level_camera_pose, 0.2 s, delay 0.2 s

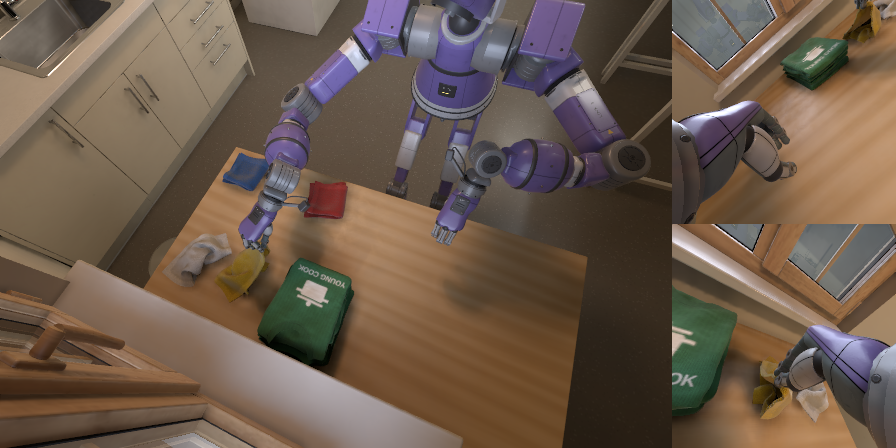R -276 859 359, -14 98 -14, -70 -20 -68, 0, tips 15 40 125, 22 51 126, 3 51 126, -13 47 122. L 214 852 391, 0 100 0, 56 0 83, 30, tips 15 -24 124, 21 -69 126, 4 -69 125, -12 -70 121. Base. Camera 1816, -7 90 44, 100 8 0
R431715340486598486430480432000t500500500i500500500m500500500r500500500 L553713348500600500556500583030t500500500i500500500m500500500r500500500 B500500500

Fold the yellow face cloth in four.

R431713340485598485430479431000t506547471i496472485m502486492
